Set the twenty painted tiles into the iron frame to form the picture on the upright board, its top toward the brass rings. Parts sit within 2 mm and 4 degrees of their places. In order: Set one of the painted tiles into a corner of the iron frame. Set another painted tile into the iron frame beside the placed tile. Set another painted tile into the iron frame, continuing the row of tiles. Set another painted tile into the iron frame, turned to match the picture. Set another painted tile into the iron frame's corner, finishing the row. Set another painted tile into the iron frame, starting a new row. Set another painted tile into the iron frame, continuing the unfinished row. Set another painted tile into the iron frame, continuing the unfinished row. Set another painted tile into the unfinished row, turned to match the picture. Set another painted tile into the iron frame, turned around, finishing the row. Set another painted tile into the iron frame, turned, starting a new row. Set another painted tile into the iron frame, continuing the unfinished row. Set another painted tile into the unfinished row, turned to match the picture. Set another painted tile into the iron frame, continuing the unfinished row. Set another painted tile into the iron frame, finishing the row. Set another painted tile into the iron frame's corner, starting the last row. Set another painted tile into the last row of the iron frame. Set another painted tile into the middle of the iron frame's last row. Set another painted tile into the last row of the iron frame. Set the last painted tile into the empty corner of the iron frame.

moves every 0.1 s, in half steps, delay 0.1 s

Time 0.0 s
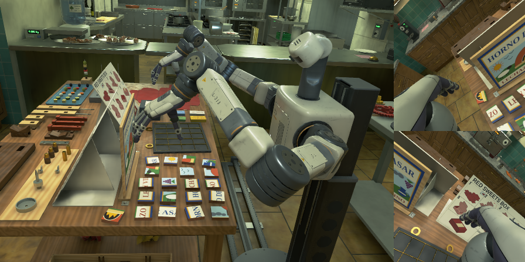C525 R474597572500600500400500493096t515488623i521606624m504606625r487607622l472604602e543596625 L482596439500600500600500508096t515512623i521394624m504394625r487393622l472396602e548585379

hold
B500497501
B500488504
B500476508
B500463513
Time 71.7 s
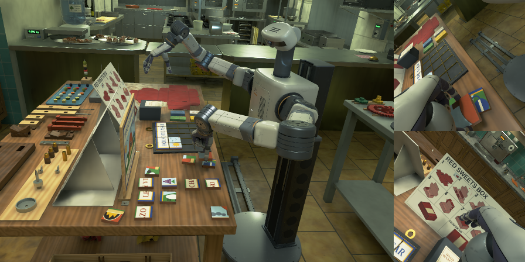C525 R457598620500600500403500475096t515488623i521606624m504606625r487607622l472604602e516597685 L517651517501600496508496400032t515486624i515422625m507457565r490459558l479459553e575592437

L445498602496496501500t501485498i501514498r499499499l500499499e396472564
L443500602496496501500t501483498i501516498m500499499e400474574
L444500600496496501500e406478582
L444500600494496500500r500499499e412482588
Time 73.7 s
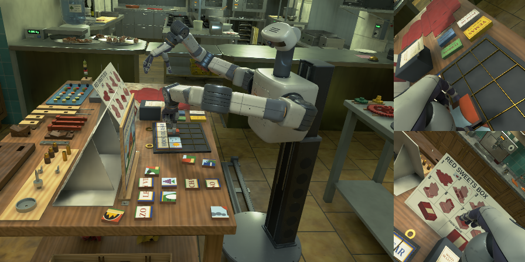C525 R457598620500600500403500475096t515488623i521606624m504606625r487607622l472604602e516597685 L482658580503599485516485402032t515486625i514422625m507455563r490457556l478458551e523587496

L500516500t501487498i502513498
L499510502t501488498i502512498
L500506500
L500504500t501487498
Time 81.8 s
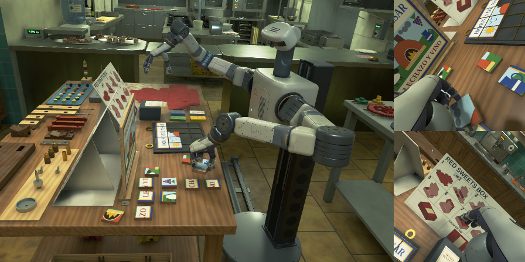C525 R457598620500600500403500475096t515488623i521606624m504606625r487607622l472604602e516596685 L514651494505600497591494458032t515486624i515422625m507455563r490458556l478458551e599593432

L463500606501530498500e386456536
L462500608501530498500t501487499i501513498
L463500606499528497500
L464500608499530497500
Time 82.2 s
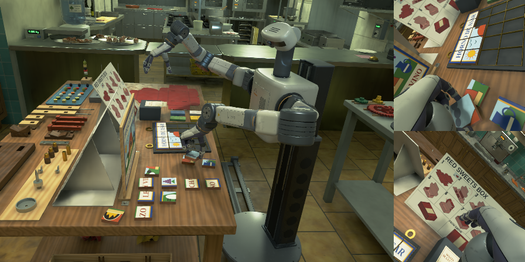C525 R457598620500600500403500475096t515488623i521606624m504606625r487607622l472604602e516597685 L506651516507600495579492440032t515486624i515422626m507455563r490457556l478458551e575583439

L464500608499530497500e398482567
L464498608500530500500e403484575
L463498606500528500500e411492577
L465500606498528499500t500486498e414504582
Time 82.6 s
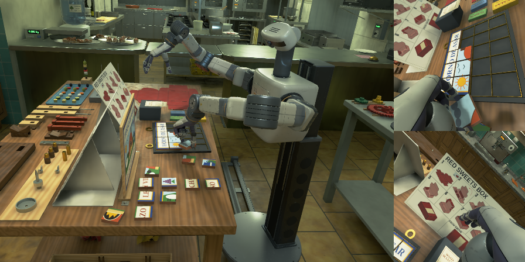C525 R457598620500600500403500475096t515488623i521606624m504606625r487607622l472604602e516597685 L498651538507599492564490424032t515486625i515422626m507455563r490457556l478458551e553579453

L465500606498530499500e421510584
L464498608498530499500e426514590
L462498608498530499500e434518591
L465502606498530499500e439526596
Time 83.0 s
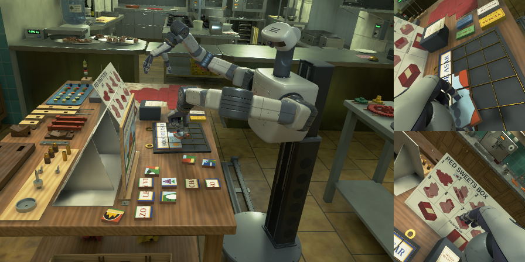C525 R457598620500600500403500475096t515488623i521606624m504606625r487607622l472604602e516597685 L491651561506599489547487413032t514486624i515422626m507455563r490457556l478458551e536581470

L465504606498528499500e446530600
L464510608498528499500e452534607
L462514608498530499500e459542611
L470520591497526501500e468558597
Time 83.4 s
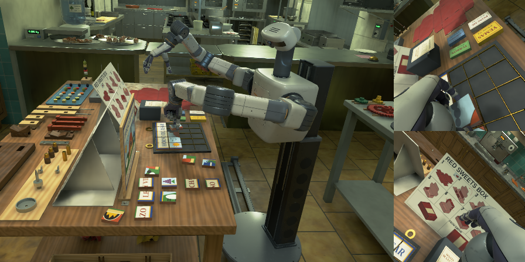C525 R457598620500600500403500475096t515488623i521606624m504606625r487607622l472604602e516597685 L483652583505599486527485405032t514486624i515422626m507455563r490457556l478458551e524587492

L480522565499518502500e479564569
L489520536499510502500e490546539
L494510513
hold
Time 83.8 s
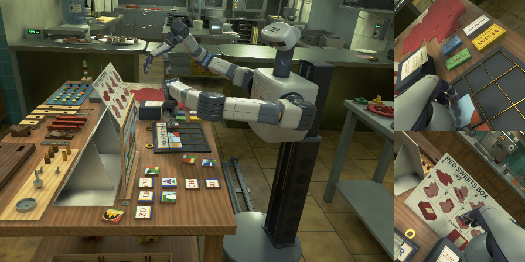C525 R457598620500600500403500475096t515488623i521606624m504606625r487607622l472604602e516597685 L479656595503599484516484403032t514486624i515422626m507455563r490457556l478458551e520598507

hold
hold
L501508498503500499500t502486498
L501516498504498499500e498526493
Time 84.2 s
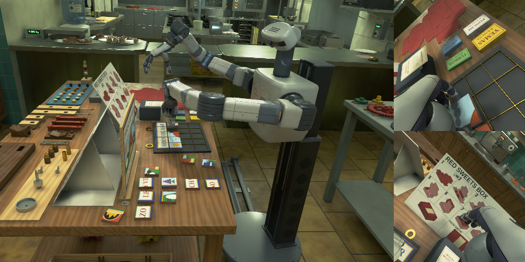C525 R457598620500600500403500475096t515488623i521606624m504606625r487607622l472604602e516597685 L479656595502599484516484403032t514486624i515422626m507455563r490457556l478458551e520598508

L500520500e500530492
L500520500e499528497
L500514500
L500508500
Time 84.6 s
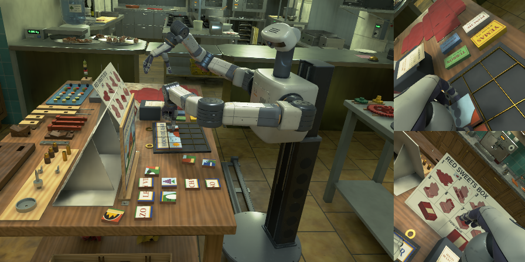C525 R457598620500600500403500475096t515488623i521606624m504606625r487607622l472604602e516597685 L479660595503599486517486402032t515486624i515422626m507455563r490457556l478458551e519604507

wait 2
L499500502
hold
Lt500490499i501510499
Lt500496500i500503500
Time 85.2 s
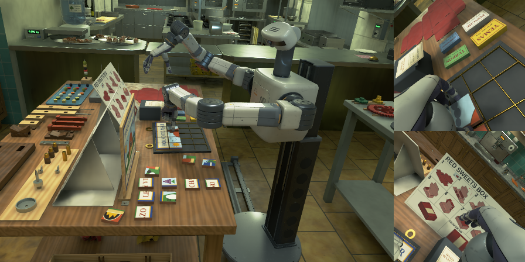C525 R457598620500600500403500475096t515488623i521606624m504606625r487607622l472604602e516596685 L479661595503599486517486402032t515486624i515422625m507455563r490457556l478458551e519605507

Lt500501500i500499500
Lt500503500i500497500
Lt500505500i500495500
Lt500505500i500494500m500501505r500500503l501502502
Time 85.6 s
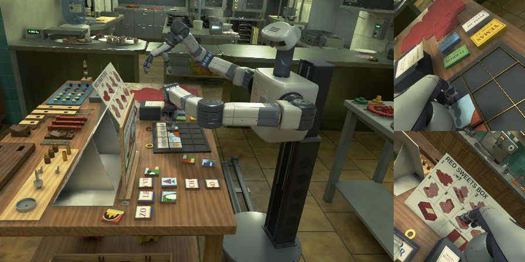C525 R457598620500600500403500475096t515488623i521606624m504606625r487607622l472604602e516596685 L479661595503599486517486402036t515488625i515420626m507455563r490457556l478458551e519605507

Lt500503500i500496500m500500506r500501504l500501503
Lt500501500m500500506r500502507l501502505
L500498500t500499500m500500506r500501504l500501503
L500488500r499499503l501502503
